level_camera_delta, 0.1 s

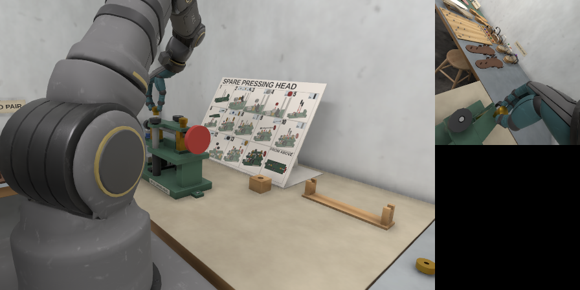R -164 105 791, 0 100 0, -82 0 57, 15, tips 14 26 105, 18 54 106, 4 53 106. Base. Camera 1117, 1 25 97, 100 -3 0

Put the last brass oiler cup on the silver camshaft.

R500501500502500500485t500511497i500494498m500496499 B500500500
